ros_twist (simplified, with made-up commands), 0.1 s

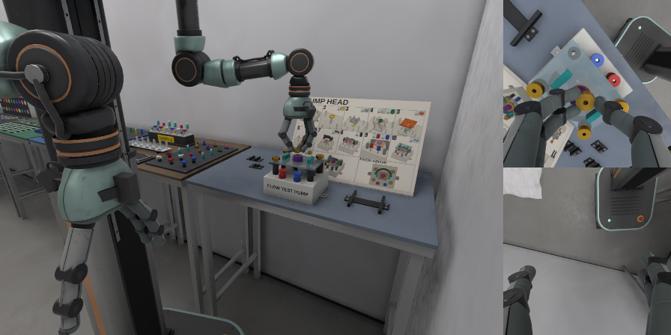R 182 -290 137, 0 0 -100, 0 100 0, 126, tips 0 -75 146, 12 74 147, -12 74 147. L 362 262 150, 0 0 -100, -88 -47 0, 14, tips 0 16 145, 12 -16 146, -12 -15 146. Base. Camera 412 -512 374, -22 91 -35, 97 23 -2

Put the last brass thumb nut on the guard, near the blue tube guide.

right_twist: {linear: {x: 0.000, y: 0.000, z: 0.000}, angular: {x: 0.00, y: 0.00, z: 0.00}}
right_gripper: {position: 0.126}
right_thumb: {thumb_x: 0.000, thumb_y: 0.000, thumb_z: 0.000}
right_index: {index_x: 0.000, index_y: 0.000, index_z: 0.000}
right_middle: {middle_x: 0.000, middle_y: 0.000, middle_z: 0.000}
left_twist: {linear: {x: 0.119, y: -0.110, z: -0.010}, angular: {x: 0.01, y: -0.07, z: 0.67}}
left_gripper: {position: 0.000}
left_thumb: {thumb_x: 0.000, thumb_y: 0.000, thumb_z: 0.000}
left_index: {index_x: 0.000, index_y: 0.000, index_z: 0.000}
left_middle: {middle_x: 0.000, middle_y: 0.000, middle_z: 0.000}
cmd_vel: {linear: {x: 0.000, y: 0.000}, angular: {z: 0.00}}
